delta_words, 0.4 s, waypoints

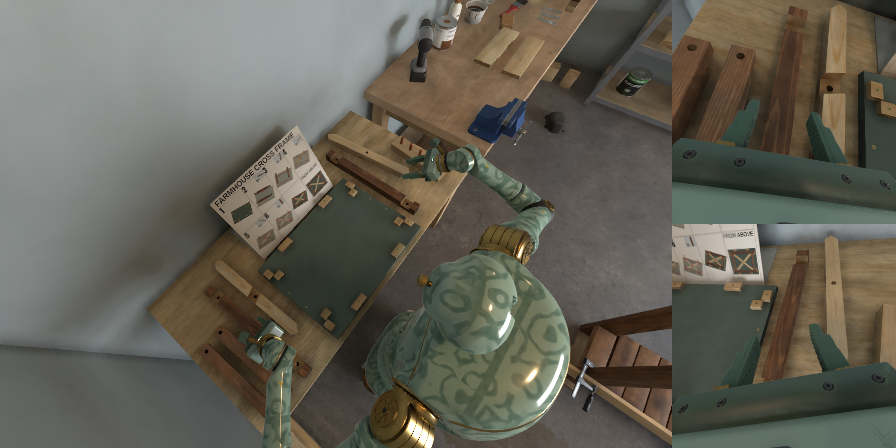R 218 911 677, -77 57 27, 33 -1 95, 60. L -318 1000 129, -60 67 44, 59 0 81, 58. Base. Camera 1912, -5 89 45, 100 5 0

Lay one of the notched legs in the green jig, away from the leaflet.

R right 0 L left 13 down 49 away 10 tipnear 1 tipright 2 B500500500
